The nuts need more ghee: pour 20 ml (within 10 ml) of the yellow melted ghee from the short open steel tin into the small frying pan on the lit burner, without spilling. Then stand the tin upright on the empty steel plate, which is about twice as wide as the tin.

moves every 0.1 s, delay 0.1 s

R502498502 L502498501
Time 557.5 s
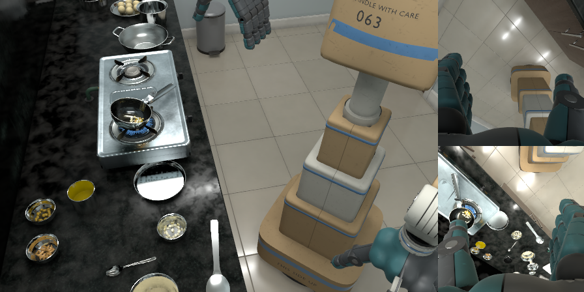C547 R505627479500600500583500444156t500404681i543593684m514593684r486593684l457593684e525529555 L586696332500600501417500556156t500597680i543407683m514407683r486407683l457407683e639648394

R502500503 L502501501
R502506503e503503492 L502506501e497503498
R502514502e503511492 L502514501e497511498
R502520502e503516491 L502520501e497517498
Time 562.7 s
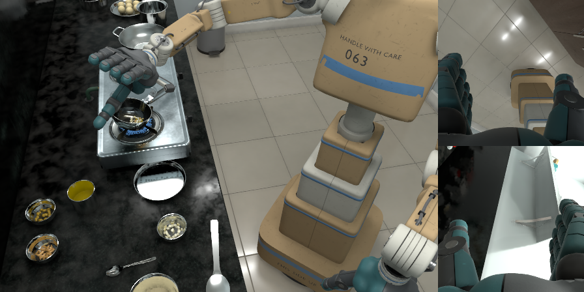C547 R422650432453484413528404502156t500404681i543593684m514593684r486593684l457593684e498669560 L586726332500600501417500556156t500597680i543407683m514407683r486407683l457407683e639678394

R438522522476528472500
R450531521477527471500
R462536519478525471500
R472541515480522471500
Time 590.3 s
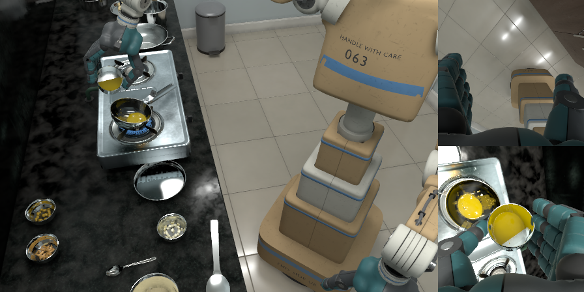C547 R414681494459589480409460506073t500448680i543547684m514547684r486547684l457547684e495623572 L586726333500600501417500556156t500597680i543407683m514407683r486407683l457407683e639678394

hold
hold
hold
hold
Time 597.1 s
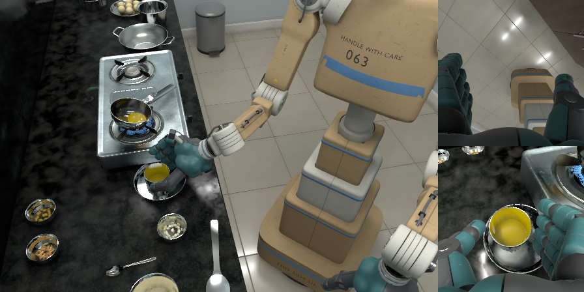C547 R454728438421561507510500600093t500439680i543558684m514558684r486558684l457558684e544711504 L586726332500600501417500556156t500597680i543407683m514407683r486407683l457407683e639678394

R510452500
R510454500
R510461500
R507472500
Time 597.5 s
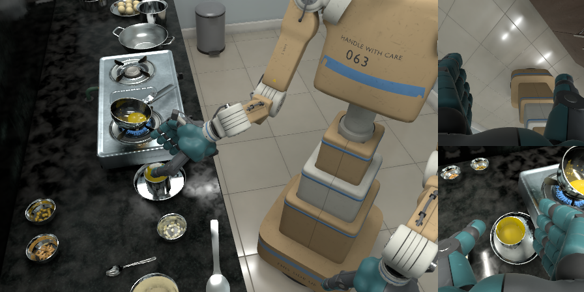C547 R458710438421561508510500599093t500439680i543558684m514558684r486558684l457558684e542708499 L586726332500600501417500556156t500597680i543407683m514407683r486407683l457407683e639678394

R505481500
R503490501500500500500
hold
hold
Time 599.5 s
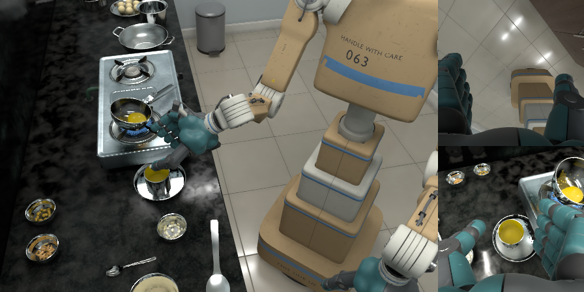C547 R459705437421561508510500599093t500439680i543558684m514558684r486558684l457558684e541707497 L586726332500600501417500556156t500597680i543407683m514407683r486407683l457407683e639678394

hold
hold
hold
hold
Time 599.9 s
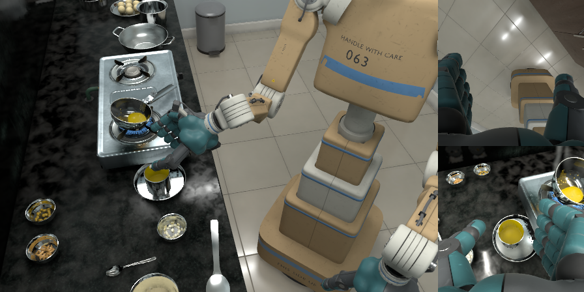C547 R459705437421561508510500599093t500439680i543558684m514558684r486558684l457558684e541707497 L586726332500600501417500556156t500597680i543407683m514407683r486407683l457407683e639678394

hold
hold
hold
hold
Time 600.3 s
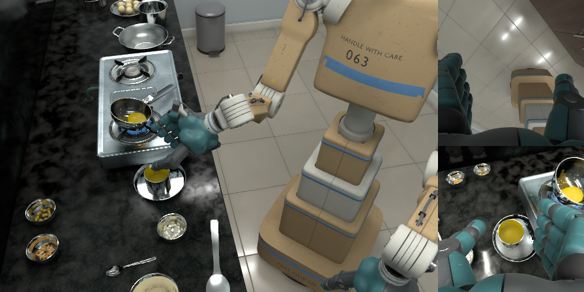C547 R459705437421561508510500599093t500439680i543558684m514558684r486558684l457558684e541707497 L586726332500600501417500556156t500597680i543407683m514407683r486407683l457407683e639678394

hold
hold
hold
hold
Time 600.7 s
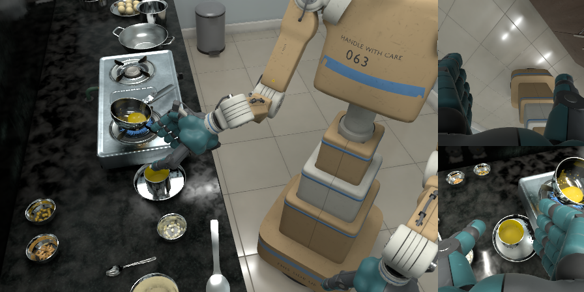C547 R459705437421561508510500599093t500439680i543558684m514558684r486558684l457558684e541707497 L586726332500600501417500556156t500597680i543407683m514407683r486407683l457407683e639678394

done
